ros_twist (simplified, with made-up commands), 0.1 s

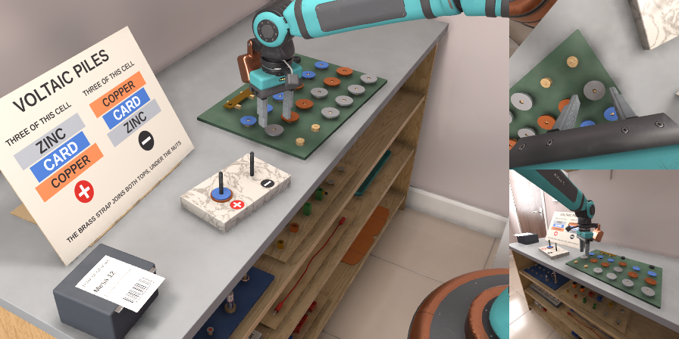R 667 211 56, 0 0 -100, 14 99 0, 55. Camera -182 1039 775, 60 -54 -59, -67 -75 1

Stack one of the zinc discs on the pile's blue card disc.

twist: {linear: {x: 0.010, y: 0.001, z: -0.053}, angular: {x: 0.00, y: 0.00, z: 0.00}}
gripper: {position: 0.055}
